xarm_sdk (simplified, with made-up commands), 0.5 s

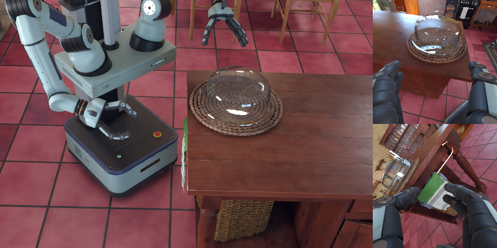R 535 -306 854, 73 59 -33, 17 -63 -76, 54, tips 0 -46 177, 15 31 178, -15 31 178. L 489 258 991, 71 -46 -53, -48 -87 11, 152, tips 0 92 177, 15 -91 178, -15 -91 178. Camera 1575 -1018 2022, -52 52 -68, 67 74 4
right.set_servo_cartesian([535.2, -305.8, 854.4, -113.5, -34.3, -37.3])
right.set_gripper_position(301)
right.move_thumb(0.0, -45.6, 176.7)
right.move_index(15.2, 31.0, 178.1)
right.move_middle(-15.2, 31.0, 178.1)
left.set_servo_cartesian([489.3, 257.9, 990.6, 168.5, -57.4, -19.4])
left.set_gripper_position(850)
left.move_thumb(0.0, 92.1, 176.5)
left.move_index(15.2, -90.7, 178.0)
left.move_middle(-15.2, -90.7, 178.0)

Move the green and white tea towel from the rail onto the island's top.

right.set_servo_cartesian([556.9, -260.2, 825.8, -105.9, -21.1, -47.5])
right.set_gripper_position(186)
right.move_thumb(0.0, -28.6, 174.8)
right.move_index(15.2, 21.8, 176.5)
right.move_middle(-15.2, 21.8, 176.5)
left.set_servo_cartesian([489.3, 258.0, 990.7, 168.5, -57.4, -19.4])
